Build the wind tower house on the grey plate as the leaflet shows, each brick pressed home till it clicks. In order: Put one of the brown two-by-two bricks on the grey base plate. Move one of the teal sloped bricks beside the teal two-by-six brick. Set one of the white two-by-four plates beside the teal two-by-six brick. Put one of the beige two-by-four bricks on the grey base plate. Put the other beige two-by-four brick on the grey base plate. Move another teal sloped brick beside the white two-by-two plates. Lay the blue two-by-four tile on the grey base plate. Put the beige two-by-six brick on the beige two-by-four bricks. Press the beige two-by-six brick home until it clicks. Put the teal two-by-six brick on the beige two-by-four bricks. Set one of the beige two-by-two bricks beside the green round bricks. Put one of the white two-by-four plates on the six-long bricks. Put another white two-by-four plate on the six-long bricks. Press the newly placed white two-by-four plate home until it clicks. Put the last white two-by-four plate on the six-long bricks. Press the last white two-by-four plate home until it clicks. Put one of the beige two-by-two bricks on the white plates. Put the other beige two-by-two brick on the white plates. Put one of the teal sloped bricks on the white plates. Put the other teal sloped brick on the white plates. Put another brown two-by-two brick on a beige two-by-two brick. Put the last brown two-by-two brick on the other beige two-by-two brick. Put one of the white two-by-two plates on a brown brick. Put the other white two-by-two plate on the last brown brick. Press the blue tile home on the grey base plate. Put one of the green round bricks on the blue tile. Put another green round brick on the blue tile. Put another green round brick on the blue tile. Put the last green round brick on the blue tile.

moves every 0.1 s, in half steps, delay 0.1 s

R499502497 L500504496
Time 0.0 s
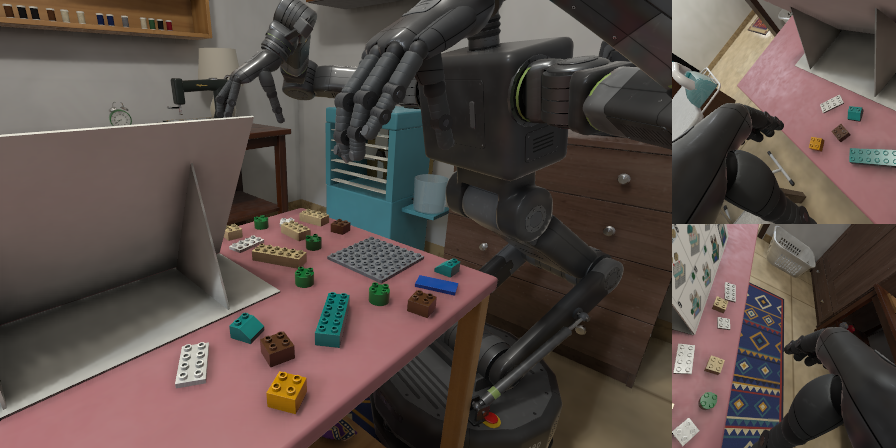C521 R458519458500600500409500458096t515488623i521606624m504606625r487607622l472604602e476501539 L517513346500600499591501542096t515512623i521394624m504394625r487393622l472396602e602511334

hold
Li501500500r500511501l500502501
Li502500500m501500500r500542494l502524507
Li502500500m502500500r502563467l506554496
Lr503551448l507561468
Lr502523457l505538455
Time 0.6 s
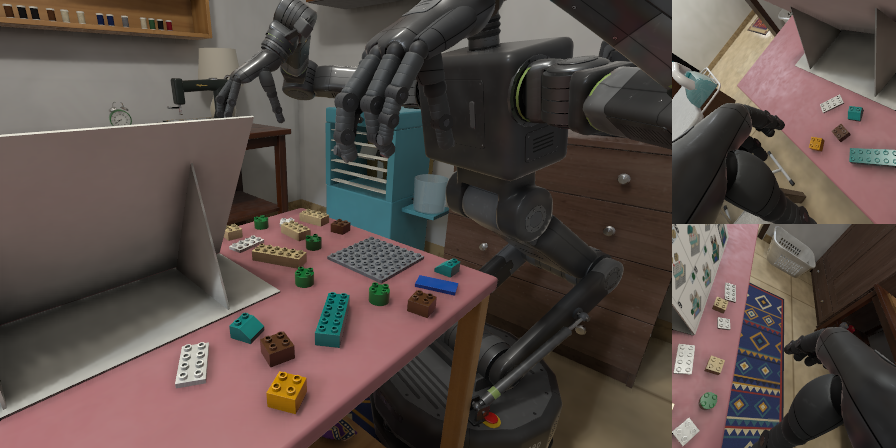C521 R458519458500600500409500458096t515488623i521606624m504606625r487607622l472604602e476501539 L517513346500600499591501542096t515512623i523395624m505394625r488438613l474423609e602511334

Ll501510466
Ll500499484
Lr500500498
L490516498r500499496l501500496
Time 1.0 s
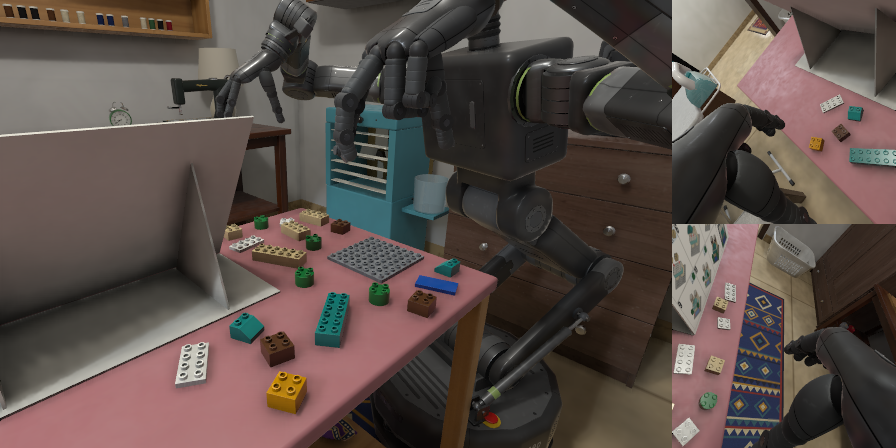C521 R458519458500600500409500458096t515488623i521606624m504606625r487607622l472604602e476501539 L518513346500600499591501542096t515512623i523394624m506394625r490461570l478461563e602511334

L478534496500498500500r500500498
L460562495500496500500r500500498
L443584493502494501500r500500499
L433602493502494501500
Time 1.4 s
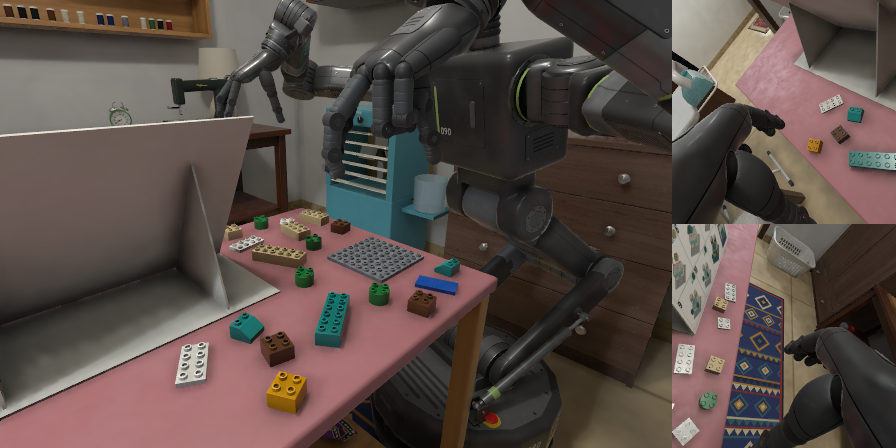C521 R458519458500600500409499458096t515488623i521606624m504606625r487607622l472604602e476501539 L514519345500600499590501543096t515512623i523394624m506394625r490460568l479461559e600513335

L428608493500494500500
L427608495500494500500
L426608494500494500500
L430608494500494500500e451536515
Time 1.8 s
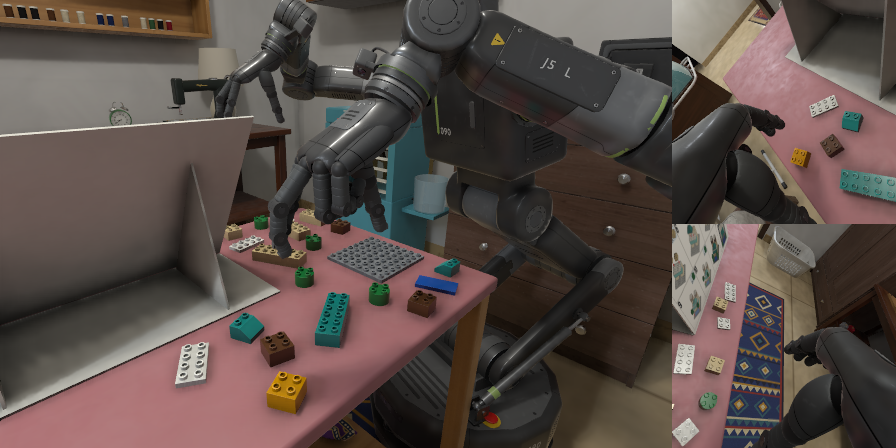C521 R458519458500600500409500458096t515488623i521606624m504606625r487607622l472604602e476501539 L500540345500600500588500547096t515512623i523394624m506394625r490460567l479461559e592521336

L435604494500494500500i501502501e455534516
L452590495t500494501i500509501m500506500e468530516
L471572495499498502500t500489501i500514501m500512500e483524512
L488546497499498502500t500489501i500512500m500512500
